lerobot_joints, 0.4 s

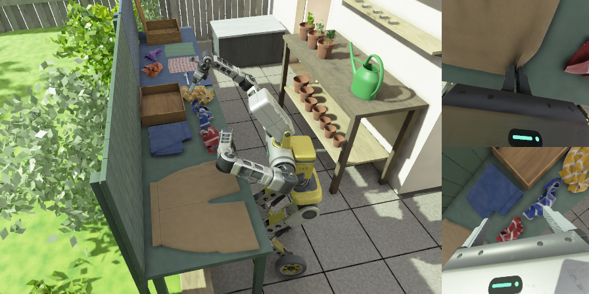R joints 139 46 -104 56 -86 105 -154, 507 -423 1144, 40 -14 -91, -34 -94 0, 110. L joints 110 -4 -100 95 109 -78 107, 323 -102 820, 0 0 -100, 21 -98 0, 6. Torso joints 236. Base. Camera 323 1229 2112, 2 -75 -66, -100 0 -3
{"right_j1.pos": 139.3, "right_j2.pos": 45.6, "right_j3.pos": -103.8, "right_j4.pos": 56.2, "right_j5.pos": -86.3, "right_j6.pos": 104.9, "right_j7.pos": -154.1, "right_grip.pos": 100, "left_j1.pos": 109.6, "left_j2.pos": -4.3, "left_j3.pos": -100.2, "left_j4.pos": 94.8, "left_j5.pos": 108.9, "left_j6.pos": -77.6, "left_j7.pos": 107.2, "left_grip.pos": 6, "t1.pos": 235.6, "forward.pos": 0.0, "left.pos": 0.0, "turn_left.pos": 0.0}

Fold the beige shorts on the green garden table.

{"right_j1.pos": 139.3, "right_j2.pos": 45.6, "right_j3.pos": -103.8, "right_j4.pos": 56.2, "right_j5.pos": -86.3, "right_j6.pos": 104.9, "right_j7.pos": -154.1, "right_grip.pos": 100, "left_j1.pos": 112.9, "left_j2.pos": -1.3, "left_j3.pos": -96.0, "left_j4.pos": 94.9, "left_j5.pos": 112.6, "left_j6.pos": -82.8, "left_j7.pos": 104.9, "left_grip.pos": 6, "t1.pos": 235.8, "forward.pos": -0.2, "left.pos": 0.0, "turn_left.pos": 0.0}
